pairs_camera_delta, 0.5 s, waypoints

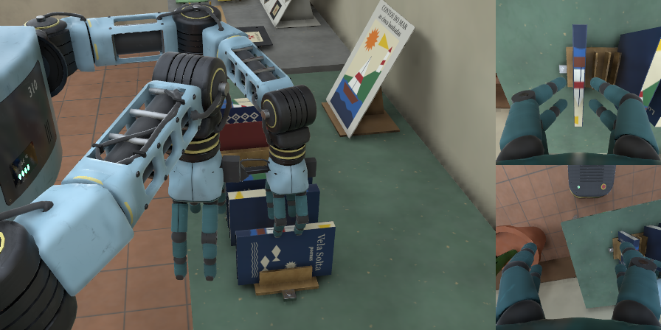R -61 94 742, 1 84 55, 6 -55 84, 112, tips 19 -66 131, 19 66 131, -19 66 131, -19 -66 131. L 66 97 980, 1 84 55, -15 -54 83, 32, tips 19 24 131, 19 -25 131, -19 -25 131, -19 24 131. Base. Camera 764, -2 -84 -55

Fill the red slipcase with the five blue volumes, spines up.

R: position x=+0 y=+0 z=+0 rotation rx=+0.0 ry=+0.0 rz=+0.1 | L: position x=+1 y=+17 z=+11 rotation rx=-0.4 ry=+0.3 rz=-0.3 grip=+1 thumb thumb_x=+0 thumb_y=+0 thumb_z=+0 index index_x=+0 index_y=+1 index_z=+0 middle middle_x=+0 middle_y=+1 middle_z=+0 ring ring_x=+0 ring_y=+0 ring_z=+0 | base forward=+0 left=+0 turn_left=+0.0
